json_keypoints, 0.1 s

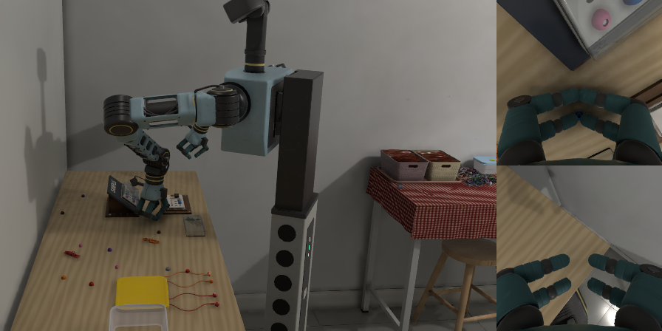R 412 -392 83, 39 -17 -91, -42 -91 0, 21, tips 19 -19 109, 19 18 109, -19 18 109, -19 -18 109. L 349 86 -3, 7 -1 -100, -19 -98 -1, 0, tips 19 6 109, 19 -7 109, -19 -9 108, -19 9 108. Base. Camera -456 1812 765, 26 -92 -29, -96 -29 6
{"right": {"points": [365.4, -371.2, 191.7, 420.4, -373.6, 83.2, 403.2, -410.8, 83.0], "thumb": [18.6, -18.7, 109.3], "index": [18.6, 18.5, 109.2], "middle": [-18.6, 18.5, 109.0], "ring": [-18.6, -18.5, 109.2]}, "left": {"points": [340.0, 86.8, 117.1, 346.8, 75.9, -2.7, 350.7, 95.5, -2.5], "thumb": [18.6, 6.1, 108.7], "index": [18.6, -6.9, 108.6], "middle": [-18.6, -9.4, 108.0], "ring": [-18.6, 9.1, 107.9]}, "base": [0.0, 0.0, 0.000]}

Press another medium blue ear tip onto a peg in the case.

{"right": {"points": [365.5, -370.8, 192.0, 420.5, -373.2, 83.4, 403.3, -410.4, 83.2], "thumb": [18.6, -18.8, 109.2], "index": [18.6, 18.5, 109.1], "middle": [-18.6, 18.1, 108.7], "ring": [-18.6, -19.0, 109.2]}, "left": {"points": [344.9, 85.9, 114.3, 345.9, 76.3, -5.7, 349.8, 95.9, -5.6], "thumb": [18.6, 4.9, 108.0], "index": [18.6, -5.1, 107.1], "middle": [-18.6, -8.2, 107.6], "ring": [-18.6, 7.8, 107.6]}}
